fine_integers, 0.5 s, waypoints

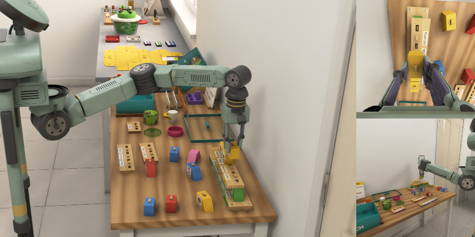R 823 -182 162, 1 0 -100, -100 10 -1, 31. Base. Camera 218 -1609 926, 25 88 -40, 96 -26 3
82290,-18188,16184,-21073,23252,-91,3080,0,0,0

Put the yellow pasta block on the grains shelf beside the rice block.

82213,-18564,15655,-20637,23619,-56,136,14,-63,3
